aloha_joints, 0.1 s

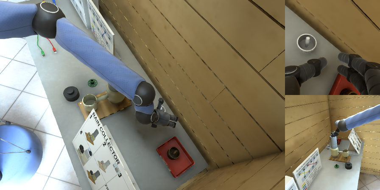R joints 69 23 104 75 54 -49 -86, 585 -1036 133, 49 -36 -80, -6 -92 38, 22, tips 0 -23 177, 15 21 178, -15 22 178. Torso joints 882. Base. Camera 178 -982 971, 49 12 -87, 43 -89 12
[1.199, 0.396, 1.816, 1.316, 0.938, -0.853, -1.506, 0.14, 0.000, -0.023, 0.177, 0.015, 0.021, 0.178, -0.015, 0.022, 0.178, 0.882, 0.000, 0.000, 0.000]

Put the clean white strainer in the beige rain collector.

[1.157, 0.388, 1.754, 1.281, 1.060, -0.949, -1.652, 0.14, 0.000, -0.023, 0.177, 0.015, 0.020, 0.178, -0.015, 0.022, 0.178, 0.883, 0.000, 0.000, 0.000]
